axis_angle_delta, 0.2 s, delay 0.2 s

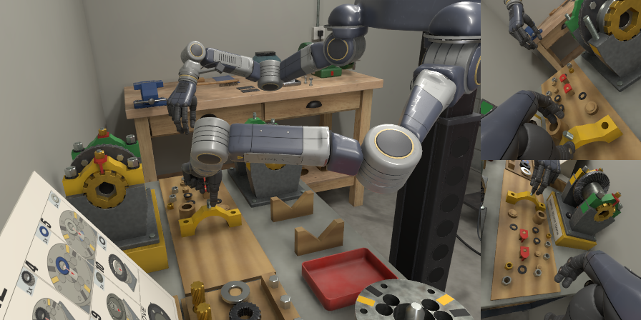R 569 -299 149, 0 0 -100, 57 82 0, 44, tips 15 17 125, 24 76 126, 6 76 125, -10 40 66, -21 39 59. L 586 77 92, 0 -15 -99, 0 99 -15, 39, tips 18 -31 125, 21 -86 126, 4 -86 125, -10 -40 66, -21 -39 60. Base. Camera 720 835 505, -25 -89 -39, -96 29 -5

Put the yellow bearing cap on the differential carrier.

right position: 0.0 0.0 0.0; thumb: 0.0 0.0 0.0; index: 0.0 0.0 0.0; middle: 0.0 0.0 0.0; ring: 0.0 0.0 0.0; little: 0.0 0.0 0.0
left position: 0.2 0.0 -2.4; gripper: 3.9; thumb: 0.0 0.0 0.0; index: 0.0 0.0 0.0; middle: 0.0 0.1 0.0; little: 0.1 0.0 0.0
base: 0.0 0.0 0.0
